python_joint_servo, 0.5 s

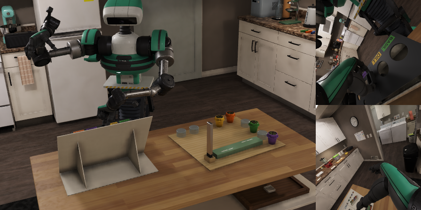R joints 78 55 -37 107 -132 86 -71, 557 -233 541, 68 51 -53, 59 -80 -2, 96, tips 15 -12 123, 21 106 124, 4 106 125, -13 107 122, -28 104 102. L joints 58 10 -50 63 87 -97 -115, 471 -5 129, 19 -33 -93, 88 48 1, 22, tips 16 -21 124, 16 -73 126, 7 -45 63, -10 -43 56, -22 -42 51. Torso joints 373. Base. Camera 2175 525 983, -91 -14 -39, -13 99 -4
right.servo_j([1.369, 0.958, -0.650, 1.870, -2.298, 1.496, -1.239])
right.gripper.move(0.096)
right.move_thumb(0.015, -0.012, 0.123)
right.move_index(0.021, 0.106, 0.124)
right.move_middle(0.004, 0.106, 0.125)
right.move_ring(-0.013, 0.107, 0.122)
right.move_little(-0.028, 0.104, 0.102)
left.servo_j([1.016, 0.179, -0.868, 1.095, 1.523, -1.691, -2.013])
left.gripper.move(0.022)
left.move_thumb(0.016, -0.021, 0.124)
left.move_index(0.016, -0.073, 0.126)
left.move_middle(0.007, -0.045, 0.063)
left.move_ring(-0.010, -0.043, 0.056)
left.move_little(-0.022, -0.042, 0.051)
torso.move(0.373)
base.move(0.000, 0.000, 0.000)

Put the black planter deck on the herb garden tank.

right.servo_j([1.368, 0.959, -0.650, 1.873, -2.298, 1.496, -1.237])
left.servo_j([1.058, 0.147, -0.889, 0.947, 1.604, -1.706, -2.087])
left.gripper.move(0.007)
left.move_thumb(0.016, -0.040, 0.120)
left.move_index(0.018, -0.053, 0.121)
left.move_ring(-0.010, -0.043, 0.055)
left.move_little(-0.021, -0.041, 0.051)
